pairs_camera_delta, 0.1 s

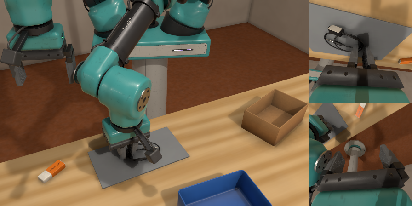R -226 -58 627, 0 80 59, -100 6 -8, 94. L -68 109 717, -8 69 72, -89 27 -36, 16. Camera 538, 0 -80 -59

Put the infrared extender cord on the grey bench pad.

noop
